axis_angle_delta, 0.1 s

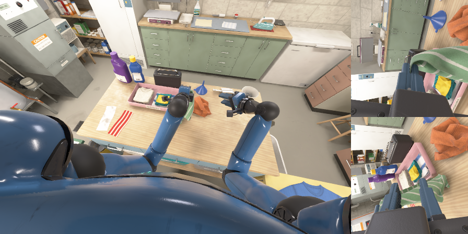R 562 -148 367, 65 53 -54, -23 -54 -81, 33. L 570 50 382, 90 -6 -42, -42 0 -91, 2. Base. Camera 98 15 851, 52 11 -85, 21 -98 0

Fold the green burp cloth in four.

right position: -1.1 -1.1 0.6; rotation: 0.27 0.88 -0.39 0.1; gripper: 3.8
left position: 0.1 0.0 0.7; rotation: 0.24 0.06 0.97 2.1; gripper: 0.0
base: 0.0 0.0 0.0
